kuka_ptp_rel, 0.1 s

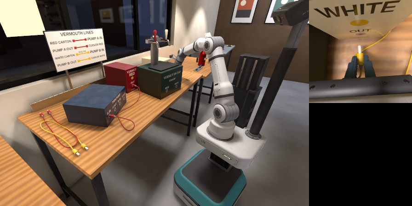R joints 111 26 86 18 51 -47, -123 -610 58, 11 -36 -93, -96 -28 0, 15. Torso joints 310. Base. Camera 866 286 507, -57 -66 -49, -76 65 0

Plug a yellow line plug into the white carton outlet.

PTP_REL {A1 -0.11, A2 0.39, A3 -0.55, A4 -0.09, A5 0.14, A6 0.20}
GRIP(0.5)
